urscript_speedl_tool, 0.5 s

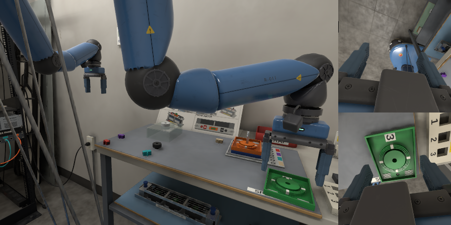R 287 205 371, 0 100 0, 84 0 -55, 94. L -391 84 942, 0 100 0, 94 0 -33, 94. Base. Camera 261, 1 20 98, 100 -3 0

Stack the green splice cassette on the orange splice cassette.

speedl(in_tool([0.000, 0.000, 0.045, 0.00, 0.00, 0.00]), a=5) # right
rq_move(0) # right
speedl(in_tool([0.000, 0.000, 0.000, 0.00, 0.00, 0.00]), a=5) # left
rq_move(0) # left
set_base([0.000, 0.000, 0.000])
